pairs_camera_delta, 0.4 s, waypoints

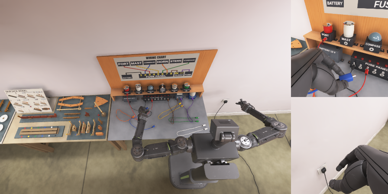R 945 60 1562, -28 0 96, 92 -30 26, 12, tips 13 22 105, 13 57 106, 5 36 62, -9 33 56, -18 33 50. L 4 112 1455, 50 2 86, 71 57 -42, 3, tips 12 -27 104, 13 -48 105, 6 -37 52, -9 -36 47, -18 -35 43. Base. Camera 1538, -6 -50 -87

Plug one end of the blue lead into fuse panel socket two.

R: position x=+0 y=+0 z=+0 grip=+1 thumb thumb_x=+0 thumb_y=+0 thumb_z=+0 index index_x=+0 index_y=+0 index_z=+0 middle middle_x=+0 middle_y=+0 middle_z=+0 ring ring_x=+0 ring_y=+0 ring_z=+0 little little_x=+0 little_y=+0 little_z=+0 | L: position x=+18 y=-14 z=+128 rotation rx=-8.3 ry=-9.6 rz=-28.2 grip=-3 thumb thumb_x=+3 thumb_y=-22 thumb_z=-9 index index_x=+4 index_y=+21 index_z=-10 middle middle_x=+0 middle_y=+0 middle_z=+1 ring ring_x=+0 ring_y=+0 ring_z=+0 little little_x=+0 little_y=+0 little_z=+0 | base forward=+0 left=+0 turn_left=+0.0
